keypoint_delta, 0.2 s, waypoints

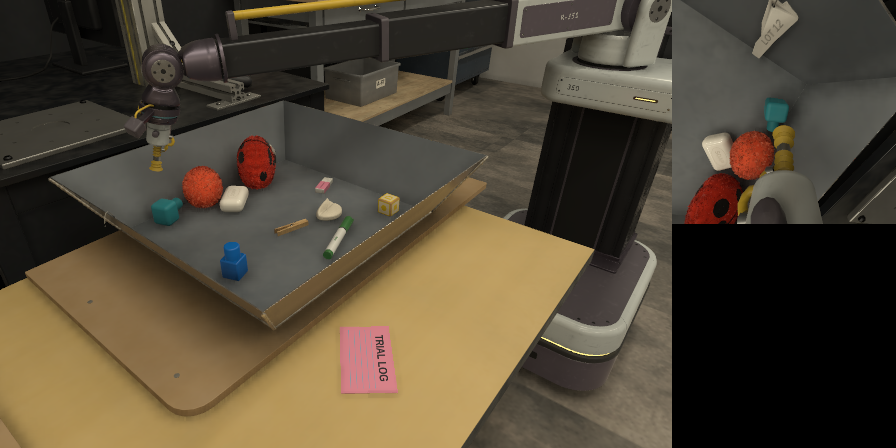R -347 391 852, -23 97 -8, -97 -23 -9, 40. Camera 519, 0 52 85, 100 1 0

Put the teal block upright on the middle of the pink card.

R487525491510499502509505502
